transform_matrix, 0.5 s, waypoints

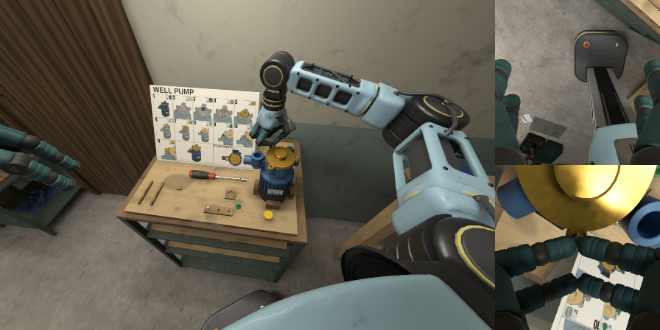R 489 -271 1007, -1 0 -100, -9 100 0, 0, tips 19 -8 109, 19 8 109, -19 7 108, -19 -7 108. L 362 196 1205, 0 0 -100, 0 -100 0, 112, tips 19 66 131, 19 -66 131, -19 -66 131, -19 66 131. Base. Head -24 49. Camera 125 -32 1393, 60 -27 -75, -41 -91 0
right matrix: -0.996 -0.090 -0.005 0.489 -0.090 0.996 0.002 -0.271 0.005 0.002 -1.000 1.007; gripper: 0.000; thumb: 0.019 -0.008 0.109; index: 0.019 0.008 0.109; middle: -0.019 0.007 0.108; ring: -0.019 -0.007 0.108
left matrix: 1.000 0.002 -0.002 0.362 0.002 -1.000 -0.001 0.196 -0.002 0.001 -1.000 1.205; gripper: 0.112; thumb: 0.019 0.066 0.131; index: 0.019 -0.066 0.131; middle: -0.019 -0.066 0.131; ring: -0.019 0.066 0.131
base: 0.000 0.000 0.000
head: -0.421 0.850

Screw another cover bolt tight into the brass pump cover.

right matrix: -0.701 0.713 0.000 0.484 0.713 0.701 0.001 -0.287 0.001 0.000 -1.000 1.006; thumb: 0.019 -0.003 0.105; index: 0.019 0.000 0.104; middle: -0.019 0.001 0.105; ring: -0.019 -0.001 0.105
